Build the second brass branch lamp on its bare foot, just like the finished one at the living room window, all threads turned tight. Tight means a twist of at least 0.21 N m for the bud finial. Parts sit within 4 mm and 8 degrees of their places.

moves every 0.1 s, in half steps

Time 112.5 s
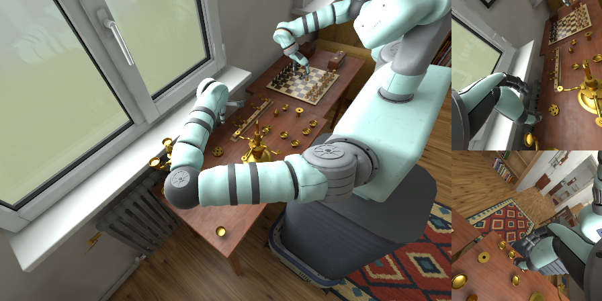C552 R570659475500600500576500435026t513520605i520559605m506559605e619592471 L480641398500600500508500400046t513490605i520432605m506431605e469602301

R504498498
hold
hold
L505496502500500500500
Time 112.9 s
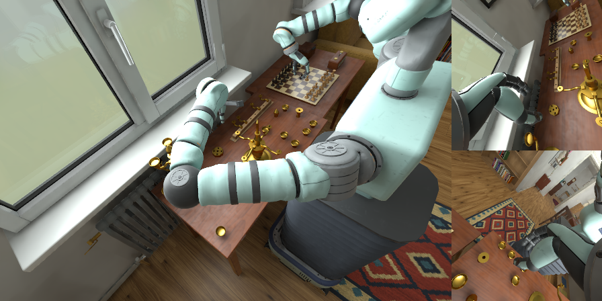C552 R570659475500600500576500435026t513520605i520559605m506559605e619591471 L480641398500600500508500400046t513490605i520432605m506431605e469601301

Li500499500
L503512501t500506500i500494500m500494500
L498534505t500512500i500488500m500488500
L493562513499498498500t500514500i500486500m500486500
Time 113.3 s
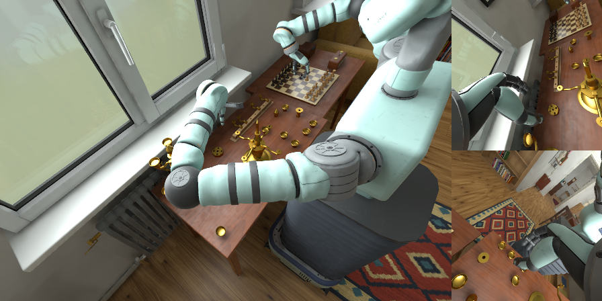C552 R570659475500600501576500435026t513520605i520559605m506559605e619591471 L479645398500600500508500400057t513495605i520426605m506426605e469603302

L489588519499496498500
L490606525501492497500i500496500
L492612529502490495500
L492614533504486494500
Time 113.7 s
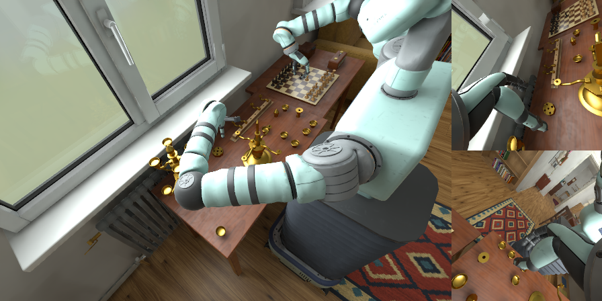C552 R570659475500600501576500435026t513520605i520559605m506559605e619591471 L476667404504600500513499401076t513505605i520416605m506416605e471617307

L491614536505482493500
L492614538506478490500
L489614539507474487500
L483610536508468485500
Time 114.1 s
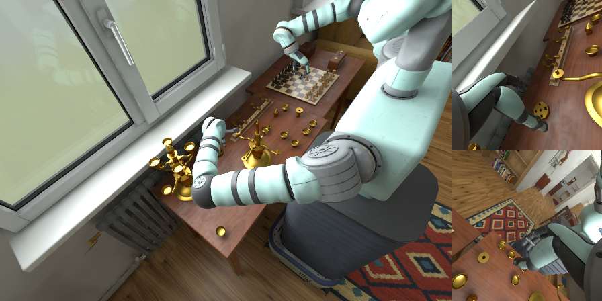C552 R570659475500600501576500435026t513520605i520559605m506559605e619590471 L473692413513599505528501404076t513505605i520416605m506416605e476634315

L475604531511462483500
L468588521514460484500
L462568509514462484500
L466546500513468486500
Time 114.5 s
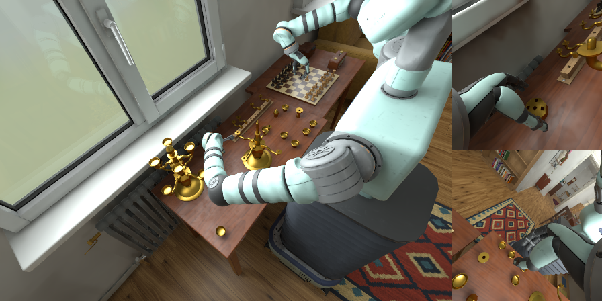C552 R570659475500600501576500435026t513520605i520559605m506559605e619590471 L466712418524596517553502415076t513505605i520416605m506416605e484646321

L475524495510476493500
L487508493505486497500
L499500494
hold
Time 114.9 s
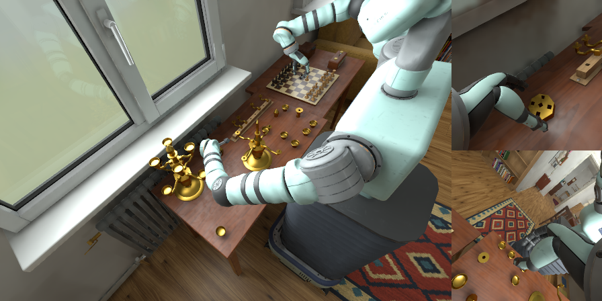C552 R570659475500600501576500435026t513520605i520559605m506558605e619590471 L461716418525594524563503422076t513505605i520416605m506416605e486649321

L508496498501500502500
hold
hold
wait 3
L507494496
